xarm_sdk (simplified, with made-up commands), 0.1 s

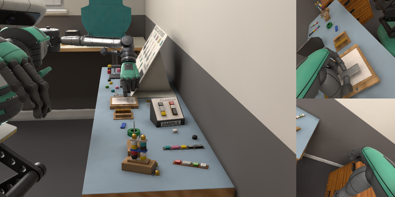R 373 -357 1055, 0 0 -100, 100 0 0, 96, tips 15 -12 123, 21 106 124, 4 106 125, -13 107 122, -28 104 102. L 369 461 827, -2 0 -100, -27 96 0, 5, tips 18 -32 106, 18 -60 108, 6 -45 63, -10 -42 56, -22 -42 51. Base. Camera 705 -895 1249, -17 94 -30, 98 18 0
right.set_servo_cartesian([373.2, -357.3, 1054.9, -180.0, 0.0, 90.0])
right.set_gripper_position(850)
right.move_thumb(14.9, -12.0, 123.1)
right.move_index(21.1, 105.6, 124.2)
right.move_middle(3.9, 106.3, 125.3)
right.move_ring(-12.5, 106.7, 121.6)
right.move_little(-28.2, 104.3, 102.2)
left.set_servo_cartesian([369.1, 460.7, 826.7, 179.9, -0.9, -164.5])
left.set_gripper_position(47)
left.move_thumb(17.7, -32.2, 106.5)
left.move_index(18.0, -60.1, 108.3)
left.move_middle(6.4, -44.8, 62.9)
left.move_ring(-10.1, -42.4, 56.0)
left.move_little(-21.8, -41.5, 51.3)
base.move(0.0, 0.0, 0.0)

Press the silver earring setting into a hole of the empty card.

right.set_servo_cartesian([373.5, -357.3, 1054.8, -180.0, 0.0, 90.0])
left.set_servo_cartesian([368.8, 461.5, 824.8, 179.4, -1.5, -165.0])
left.set_gripper_position(0)
left.move_thumb(17.8, -38.0, 103.1)
left.move_index(19.3, -52.3, 104.4)
left.move_middle(6.4, -44.3, 63.2)
left.move_ring(-10.2, -42.7, 55.6)
left.move_little(-21.2, -40.6, 51.4)
base.move(0.0, -0.1, 0.0)
